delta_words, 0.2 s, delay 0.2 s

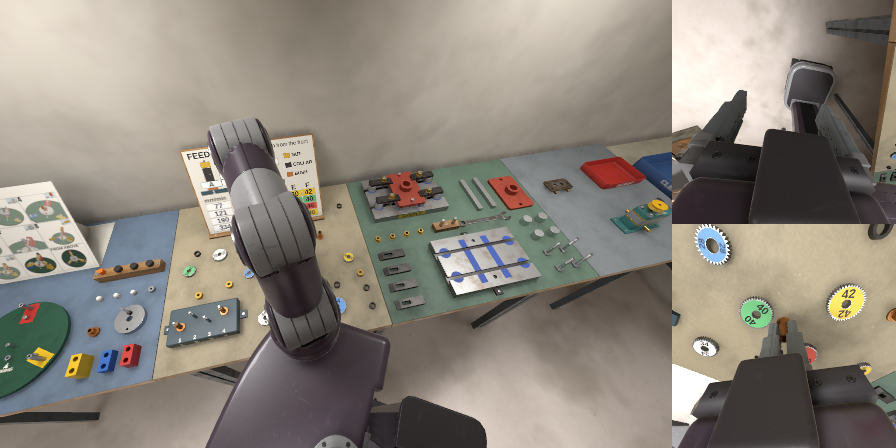R -170 768 388, 0 100 0, 47 0 88, 12. L -481 589 -217, 0 100 0, 30 0 95, 94. Base. Head -72 54. Camera 826, 0 81 58, 100 0 0

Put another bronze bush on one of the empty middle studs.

R left 75 up 38 near 65 tipaway 0 close 12 L left 1 tipaway 0 B500500500
